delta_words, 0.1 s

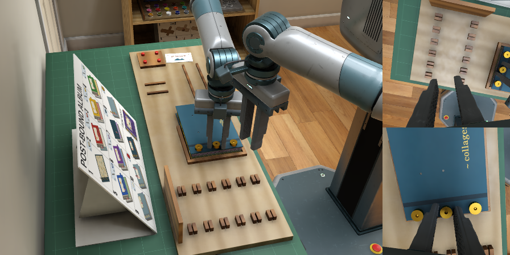R 94 860 912, 0 100 0, 100 0 -5, 27. L 151 679 737, 0 100 0, -54 0 84, 29. Base. Camera 924, 2 66 75, 100 -3 0

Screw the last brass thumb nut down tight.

R right 0 tipaway 0 close 7 L right 0 B500500500
